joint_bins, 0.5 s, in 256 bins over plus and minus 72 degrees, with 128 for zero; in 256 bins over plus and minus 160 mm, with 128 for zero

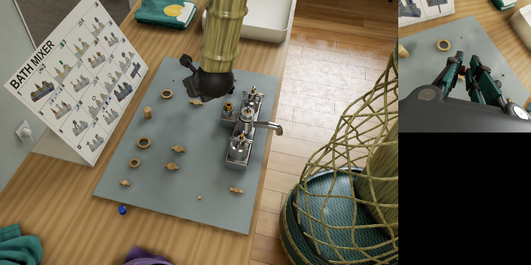R joints 118 -8 8 109 -74 -50 160, 646 -254 96, 2 -70 -71, -98 -15 12, 16. Torso joints 817. Camera 845 462 797, -18 -60 -78, -96 29 0

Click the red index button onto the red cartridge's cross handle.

135 145 141 133 131 136 99 0 127
